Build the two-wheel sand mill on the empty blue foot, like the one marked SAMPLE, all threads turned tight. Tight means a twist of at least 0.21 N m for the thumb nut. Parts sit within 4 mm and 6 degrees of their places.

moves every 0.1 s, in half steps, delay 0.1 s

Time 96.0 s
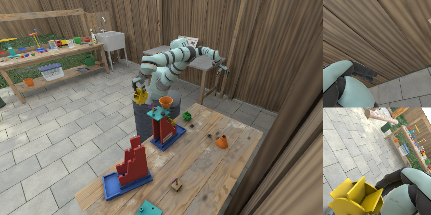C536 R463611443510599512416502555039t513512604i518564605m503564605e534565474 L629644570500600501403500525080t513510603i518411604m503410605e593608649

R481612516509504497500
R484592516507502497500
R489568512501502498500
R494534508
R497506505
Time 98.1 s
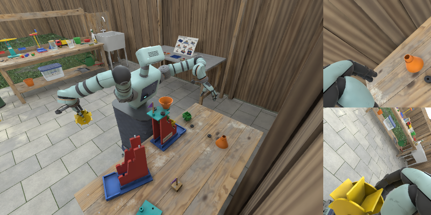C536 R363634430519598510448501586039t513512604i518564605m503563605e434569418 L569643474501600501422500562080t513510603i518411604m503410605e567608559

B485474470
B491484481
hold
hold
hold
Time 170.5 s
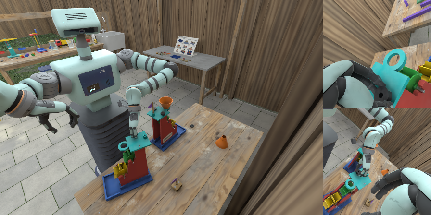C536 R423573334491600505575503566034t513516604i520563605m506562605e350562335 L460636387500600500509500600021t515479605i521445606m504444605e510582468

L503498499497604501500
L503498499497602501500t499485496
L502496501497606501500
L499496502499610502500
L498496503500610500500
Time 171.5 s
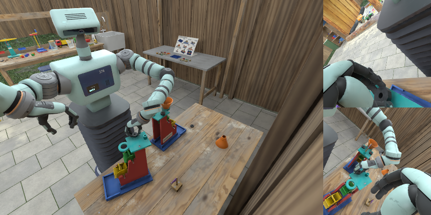C536 R423573334491600505575503566034t513516604i520563605m506562605e350562335 L460636387498600498600502501021t513478605i521445606m505444605e503588455

hold
L499496502501502498500t500489497i499506498m500506498
Lt500496499i499502499m500502499
Lt500501500i500499500m500499500
L501496503500490500500t500501500i500499500
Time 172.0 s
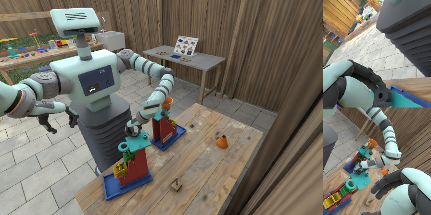C536 R422573334491599505575503566034t513516604i520563605m506562605e350562335 L460636387499600499600501500023t513479604i521444605m506443606e503587455

L502498504500452500500t500502500i500498500m500498500
L501498506500412500500t500502500i500498500m500498500
L501496506499396502500t500505500i500493500m500495500
L501498503499392502500t500507500i500491500m500492499
L499498502501396503500t500505500i499493500
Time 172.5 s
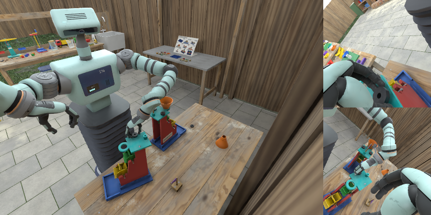C536 R423573334491600505575503566034t513516604i520563605m506562605e350562335 L461636387500600499579500562032t512483605i521439606m506438606e510582467

L498496503501400503500m500497500e506470512
L495496504501398503500
L499496502499392502500t500496500i500503500
L500496500499390502500t500494500i500506500m500505500
L500496500499390502500m500506500
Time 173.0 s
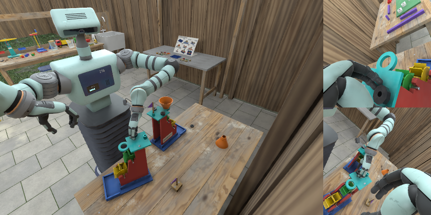C536 R423573334491599505575503566034t513516604i520563605m506562605e350562335 L460636387499600500491500600038t512485605i520435606m506434606e508579463

L499498502500390500500t500495500i500506500m500506500
L499498502503394499500t500496500i500506500m500506500e445460411
L499494502501428498500t500496500i500506500m500506500
L499492504501470498500t500501500i500502500m500506500
L500494507501494498500t501498499i500503499m500502499
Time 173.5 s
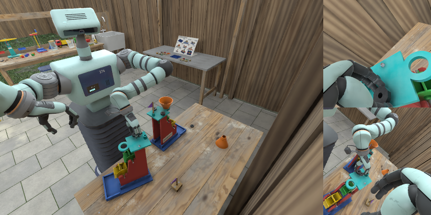C536 R422573333491599505575503566034t513516604i520563605m506562605e350562335 L460636386499600498420500560025t512480605i520443606m506442606e499572447

Lt502491498i499505499m500503498
Lt502484496i499507498m499505497
L501496503500502500500t502483496i499507498m499506498
L499496502500536500500i499508498
L501496503500580500500m500507498
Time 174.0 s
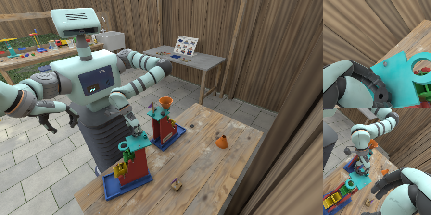C536 R422573334491600505575503566034t513516604i520563605m506562605e350562335 L460635387499600498423500563022t513479604i520445606m505443605e500574450

L503496507498604499500t500485496
L503496507497610498500
L502496504498610499500
L501498503498610499500
L499496502497608501500
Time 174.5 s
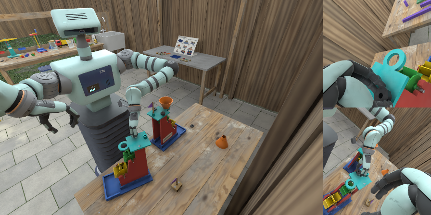C536 R423572334491600505575503566034t513516604i520563605m506562605e350562335 L460636388500600500509500600021t514478604i521445606m505443605e510580468

L501496498497602501500
L504496498497602501500t498486496
L502494501497606501500
L499496502497608501500
L498496503497610501500
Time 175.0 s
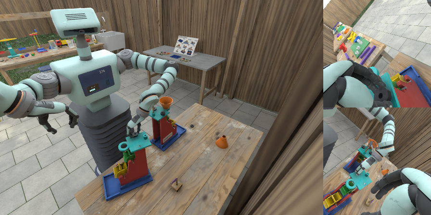C536 R423573334491599505575503566034t513516604i520563605m506562605e350562335 L461636387500600499588500547021t513478604i521445606m505443606e507585462

L496494502499582502500t499494499i499504499m500504499
L496494502500538500500t501500500i500499500m500501500
L498494503500512500500t500501500m500499500
L501496506500504500500t500501500i500498500m500498500
Lt500501500i500498500m500497500
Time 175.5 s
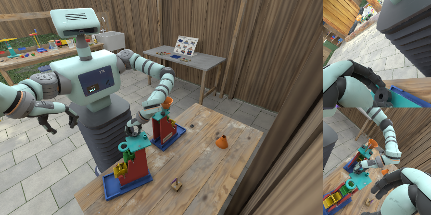C536 R422573334491600505575503566034t513516604i520563605m506562605e350562335 L460635387499600499600501500024t513480605i521444606m505442606e503587455

Lt500503500i500496500m500496500
Lt500508500i500491500m500492500
Lt500507500m500494500
hold
Lm500499499
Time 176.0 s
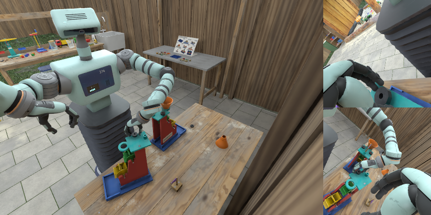C536 R423573334491599505575503566034t513516604i520563605m506562605e350562335 L460635387499600499600501499039t513486605i521435606m505434606e503586455

Li499500500
Lt499500500
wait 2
L501498503500492500500
L502498504500454500500
L501496506500414500500
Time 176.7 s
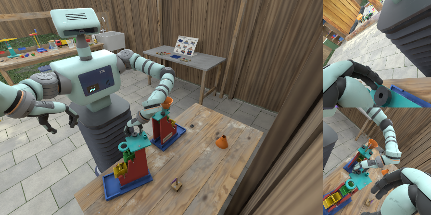C536 R422573334491599505575503566034t513516604i520563605m506562605e350562335 L461635387499600499599501514041t512487605i520434606m505434605e505586458

L501496506500394500500
L499496504501390503500
L499496504501396503500
L498496503501402503500
L496498502501400503500
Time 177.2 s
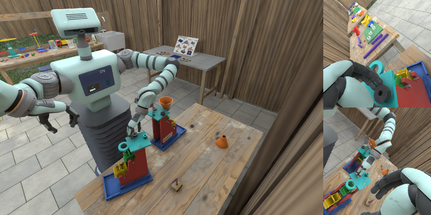C536 R423573334491600505575503566034t513516604i520563605m506562605e350562335 L461635388500600500543500590041t512487605i520434606m505434605e511576469

L497498501499398502500t500498500i500502500m500501500
L500496500499394502500t500494500i500506500m500505500
L502496501500390500500
L500496500500390500500i500506499m500505500
L499496502500392500500t500495499i500507499m500505500
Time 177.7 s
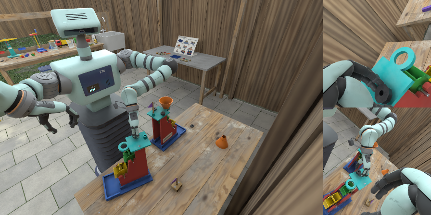C536 R423573334491599505575503566034t513516604i520563605m506562605e350562335 L461635387498600499447500585030t512482605i520440606m505438605e504574456

L499496502501422498500t500495500i500506500m500505500
L500498500502464497500i500499500m500505500
Lt501501500m500505500
Lt501497499i500503499m500501499
L502498504500500500500t501491498i500507499m500503499
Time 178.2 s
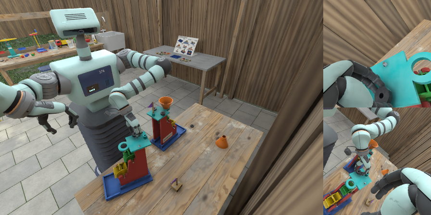C536 R423573334491599505575503566034t513516604i520563605m506562605e350562335 L461636387499600499420500560025t513481605i520442605m505444605e498570447

Lm500502499
L499496502500532500500t500492498i499504499
L498496503498576499500t500492498i499505499e544536562
L501498506498602499500t500490498i499506499m500503499
L501498506498608499500t501489497i499507498
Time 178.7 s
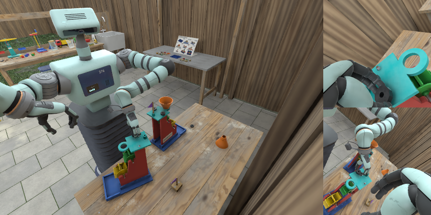C536 R423573334491600505575503566034t513516604i520563605m506562605e350562335 L460636387499600500457500590022t512479604i520443605m505444605e506576458

L501498503498608499500t501488497i499508498m500504498
L501498503498608499500t501486497i499509498m500505498
L499498502497604501500
L501496498497598501500
L504496498497594501500t500487496e496538492
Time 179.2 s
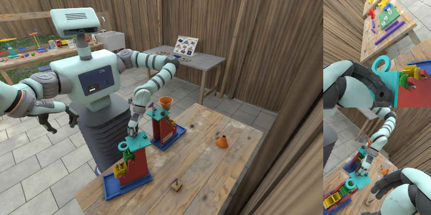C536 R422573334491600505575503566034t513516604i520563605m506562605e350562335 L461636387501600499559500581021t513478604i520443606m505444605e510575468

L502496501499602502500
L499496504500608500500
L498496503498610499500
L498496503497594501500t500492498i499506498m500503499
L498496503499552502500t500499500i500501500m500501500
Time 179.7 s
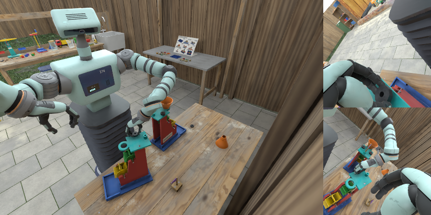C536 R423573334491599505575503566034t513516604i520563605m506562605e350562335 L461636387499600498600501507021t512478604i520443606m505444605e504586457

L498496503501516498500t500501500i500499500m500499500
L499496504499504497500t500501500i500498500m500498500
Lt500502500i500498500m500498500
Lt500502500i500497500m500497500
Lt500507500i500493500m500492500
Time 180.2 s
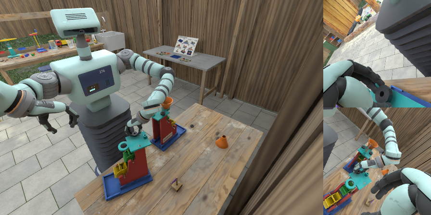C536 R423573334491600505575503566034t513516604i520563605m506562605e350562335 L461636387499600498600501499027t512480604i521439606m505441605e503586455

Li499492499m500491500
Li499495499m500494500
Lt501503500i500499500m500498500
Li500501500m500501500
hold
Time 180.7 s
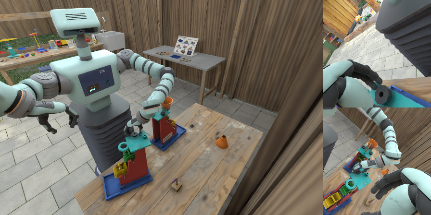C536 R423573334491600505575503566034t513516604i520563605m506562605e350562335 L460636387499600498600501499040t513487604i520433605m505434605e503586455

Li500501500
hold
hold
hold
hold
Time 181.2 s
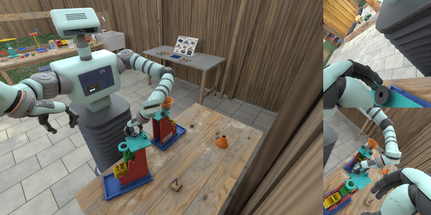C536 R423573334491600505575503566034t513516604i520563605m506562605e350562335 L461636387499600498600501499040t513487604i520434605m505434605e503586455

hold
L501496503500454500500
L502498504502408501500
L503498507501392503500
L501496506499392502500
L498496503499394502500
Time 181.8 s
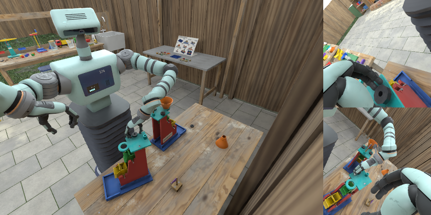C536 R423573334491599505575503566034t513516604i520563605m506562605e350562335 L461636387500600499580500560040t513487604i520434605m505434605e510581467

L496496502501400503500
L496496502501400503500
L499496502501398503500t500499500i500501500m500501500
L500496500499394502500t500495500i500505500m500505500
L502496501499390502500
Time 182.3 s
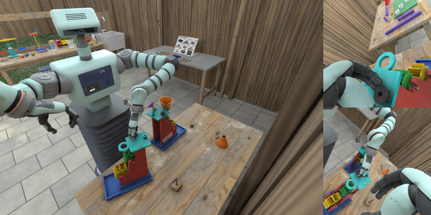C536 R423573334491599505575503566034t513516604i520563605m506562605e350562335 L460636387499600500485500599038t513486604i520435605m505436605e509576464

L500496500500390500500i500505500m500505500
L499498502501392498500t500496500i500505500m500505500
L499498502501422498500i500505500m500505500
L498496503501464498500t500496500i500505500m500505500
Lt500496500i500505500m500505500
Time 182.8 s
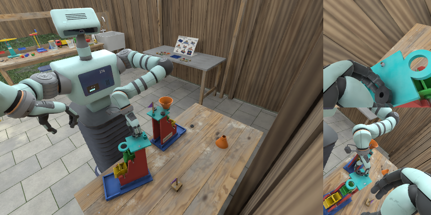C536 R422573333491599505575503566034t513516604i520563605m506562605e350562335 L460636387499600498420500560025t513481604i520443605m505443605e498570447

Lt499500500i500501500m500501500
Lt501494499i499503499m500502499
Lt501488497i499505498m500504498
L499498502500532500500t501485496i499506498m500506497
L501498503498576499500t501490498i499504499m500504499
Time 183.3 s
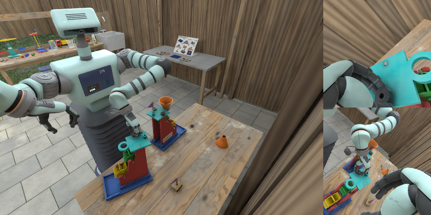C536 R422573334491600505575503566034t513516604i520563605m506562605e350562335 L460636387499600499422500563022t513479604i520444605m505444605e500572449

L501498506498602499500t501490498i499506499m500504499e552538582
L501498506498608499500t501488497i499507498m500505498
L501498503498608499500t500487497m500506498
L501498503498608499500i499508498
L499498502497604501500
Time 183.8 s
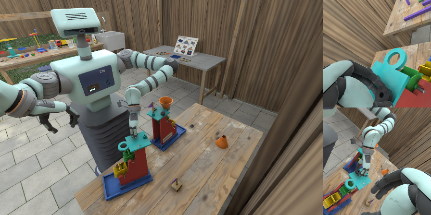C536 R423572334491600505575503566034t513516604i520563605m506562605e350562335 L460636388500600500506500600022t514479604i520444605m505445605e510576467

L503496499497596501500t499487496
L504496498497596501500e496538495
L502496501497602501500
L499496504499608502500
L498496503498610499500
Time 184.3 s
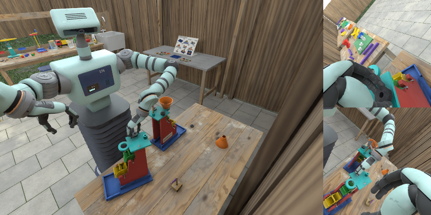C536 R423573334491599505575503566034t513516604i520563605m506562605e350562335 L461636387500600499585501552022t514478604i520443605m505445605e508584463

L496496502498594499500t500492499i500505499m500504499
L496496502498552499500t500499500i500501500m500501500
Lt500501500i500499500m500499500
L501496506500504500500t500501500i500498500m500498500
Lt500502500i500498500m500498500
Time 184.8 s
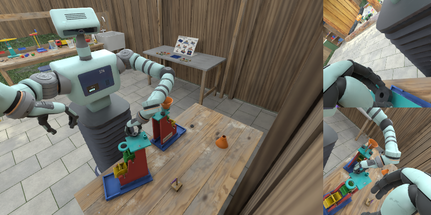C536 R422573334491600505575503566034t513516604i520563605m506562605e350562335 L460636387499600498600501499025t514480604i520442606m505443606e503586455

Lt500502500i500498500m500498500
Lt500507500i499492499m500491499
Li499492499m500491499
Lt499505500i500494499
Li500499500m500498500
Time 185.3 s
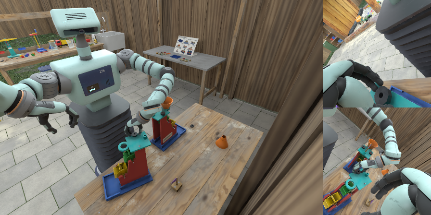C536 R423573334491599505575503566034t513516604i520563605m506562605e350562335 L460636387499600499600501499039t513486604i519434605m505434605e503586455

Lm500501500
hold
L501498503
hold
hold
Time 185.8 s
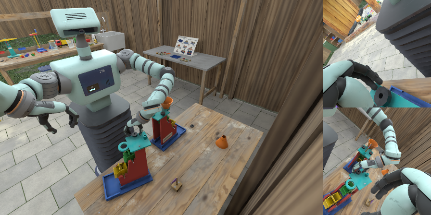C536 R423573334491600505575503566034t513516604i520563605m506562605e350562335 L460636387499600499600501499040t513487604i520434605m505434605e503586455

hold
hold
hold
L501496503500492500500
L501496503500454500500
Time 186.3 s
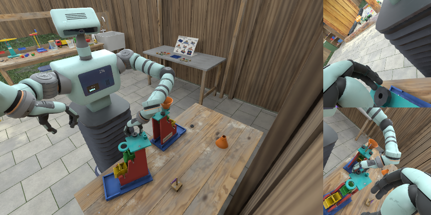C536 R423573334491600505575503566034t513516604i520563605m506562605e350562335 L460636387499600499600501502040t513487604i520434605m505434605e503586455

L499498504500414500500
L501498506502396501500
L502496504502392501500
L501496503499396502500
L496496502499404502500
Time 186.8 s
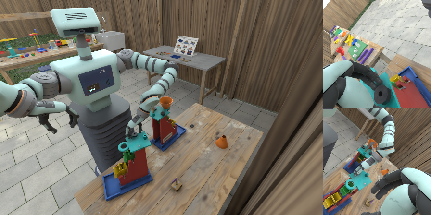C536 R423572334491600505575503566034t513516604i520563605m506562605e350562335 L461636387500600500566500575040t513487604i520434605m505434605e510577468

L495498504501404503500
L499498502501398503500t500499500
L500496500499394502500t500495500i500505500m500505500
L500496500500392500500
L502496501500390500500t500495500
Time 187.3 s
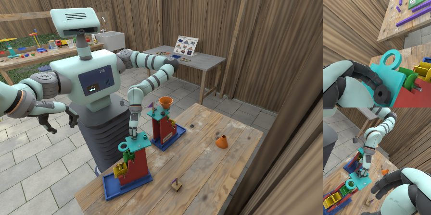C536 R423573334491599505575503566034t513516604i520563605m506562605e350562335 L460636388498600499477500597036t513485604i520436605m505436605e507576460

L501496503500390500500t500496500i500504500m500504500
L499496502501418498500t500496500i500504500m500504500
L499498502501460498500t500496500i500504500m500504500
L499498504501488498500t500496500i500504500m500504500
Lt500501500i500504500m500499500
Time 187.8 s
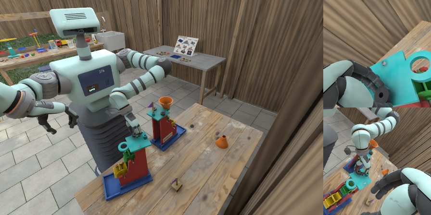C536 R422573333491599505575503566034t513516604i520563605m506562605e350562335 L460636387499600498420500560025t513480605i520442605m505442605e498571447

Lt501496500i500501500m500501500
Lt501490498i500503499m500504499
L499498502500528500500t501488497
L499498502500572500500t500494498i500502499m500502499e544536560
L501498503498600499500t500494498i499504499m500503499
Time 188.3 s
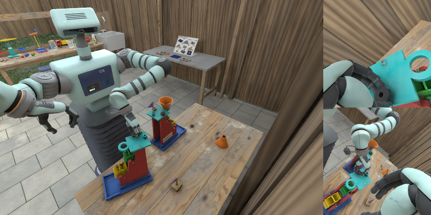C536 R422573334491600505575503566034t513516604i520563605m506562605e350562335 L460636387499600499431500572022t513478604i520442605m505443605e502574453

L502498504497610498500t500493498i499505499
L501498506498610499500t500491498m500504499
L498498503498608499500t500489498i499506499m500505499
L499498502497602501500t500487497i499507498m500506498
L501496498497598501500m500505498
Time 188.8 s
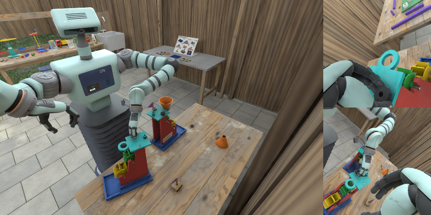C536 R423573334491600505575503566034t513516604i520563605m506562605e350562335 L460636388500600500524500597022t513478604i520443605m505444605e510576468

L504496498497596501500t500486496i499508498m500506498e498530496
L501496498497600501500
L499496502497608501500
L498496503498610499500
L498496503498596499500t499491498i500506499m500504499
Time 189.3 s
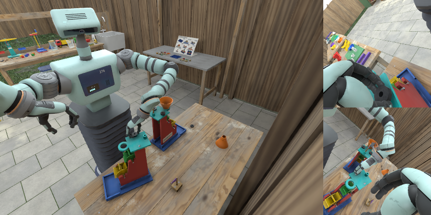C536 R423573334491599505575503566034t513516604i520563605m506562605e350562335 L460636387500600499597501525021t514477604i520442605m505444605e506585460

L498496503500556500500t500498500i500501500m500501500
L498496503500520500500t500501500i500499500m500499500
Lt500501500i500498500
L501496506498502499500t500501500i500498500m500498500
Lt500502500i500497500m500497500
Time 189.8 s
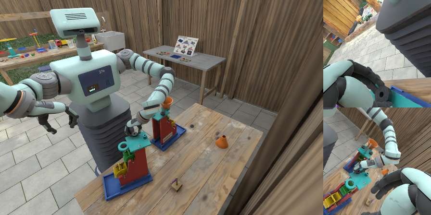C536 R423573334491600505575503566034t513516604i520563605m506562605e350562335 L460636387499600498600501499026t514480604i520440605m505442605e503586455

Lt500507500i500494500m500492500
L499498502t499507500i500494500m500492500
Li500496500m500495500
hold
hold
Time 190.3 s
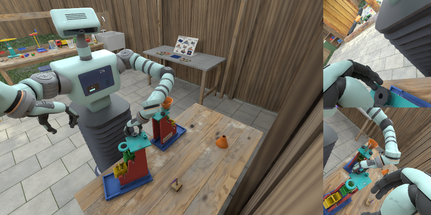C536 R423573334491599505575503566034t513516604i520563605m506562605e350562335 L460636387499600498600501499039t513486605i520434605m505434605e503586455

L501496503502454501500
L501498503502408501500
L501498506502392501500
L501496506500390500500
L499496504499396502500
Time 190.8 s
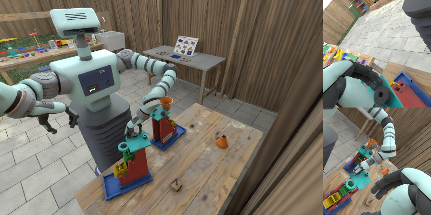C536 R423573334491599505575503566034t513516604i520563605m506562605e350562335 L461636387501600500573500568040t513487605i520434605m505434605e510580467

L496496502499404504500
L496498502501404503500
L499498502501400503500t500499500i500501500m500501500
L500496500499394502500t500494500i500505500m500505500
L500496500500390500500
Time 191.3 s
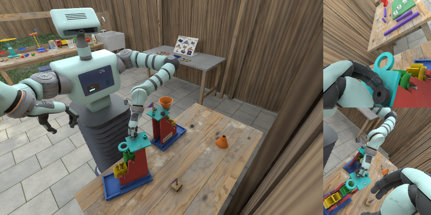C536 R423573334491599505575503566034t513516604i520563605m506562605e350562335 L460636388499600500497500600039t513486605i520435605m505435605e509576464

L499496502500390500500i500505500m500505500
L499496502500392500500t500496500i500505500m500505500
L502496501501418498500t500496500i500505500m500505500
L502496501502460497500t500496500i500505500m500505500
L501498503501488498500t500501500i500503500m500505500
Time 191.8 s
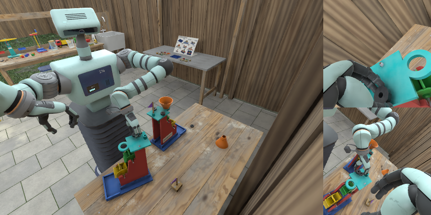C536 R422573334491600505575503566034t513516604i520563605m506562605e350562335 L460636387499600498421500562025t513480605i520442605m505442606e498570447

Lt501496499m500502499
Lt502489497i499504499m500504498
Lt502482495i499506498m500505497
L499498502500528500500t502484496
L501498503500572500500t502485496i499508498m500507498
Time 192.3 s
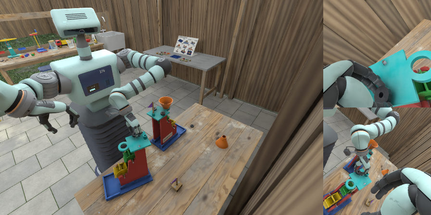C536 R423573334491600505575503566034t513516604i520563605m506562605e350562335 L460636387499600499422500562022t513478604i520443605m505444605e499572448

L502498504498600499500e552536580
L501498506497608498500
L499498504498610499500
L499498502498608499500
L499498502497604501500
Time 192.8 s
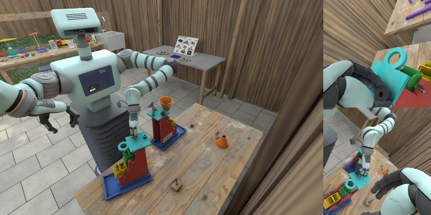C536 R423572334491600505575503566034t513516604i520563605m506562605e350562335 L460636388500600500504500600021t514478604i520443605m505445605e510576467

L500496500497598501500e503496509
L502496497497596501500e496538495
L501496498497602501500
L499496504497608501500t499486496
L498496503498610499500
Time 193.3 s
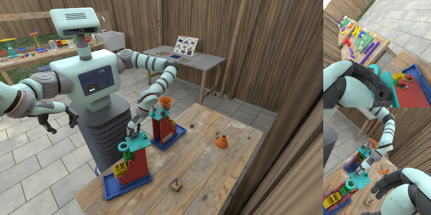C536 R423573334491600505575503566034t513516604i520563605m506562605e350562335 L461636387500600499584501554021t514478604i520443606m505444605e508584464

L498496503498596499500t499491498i499506499m500504499
L498496503498556499500t500498500i500501500m500501500
L499496502500520500500t500501500i500499500m500499500
Lt500501500i500499500
Lt500502500i500498500m500498500
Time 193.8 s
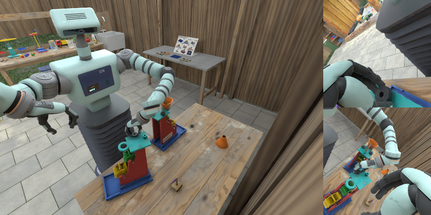C536 R422573334491600505575503566034t513516604i520563605m506562605e350562335 L460636387499600499600501500024t514480604i520442606m505443606e503586455

Lt500502500i500498500m500497500
Lt500507500i500493499m500492499
Lt499506500m500492499
Lt499505500
L499496504498502499500m500498500
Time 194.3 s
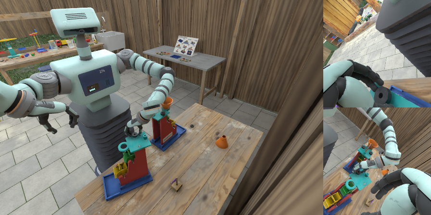C536 R423573334491599505575503566034t513516604i520563605m506562605e350562335 L460636387499600499600501500038t514486604i520434605m505434605e503586455

hold
L499498504500500500500t499501500
hold
hold
L501496503500454500500
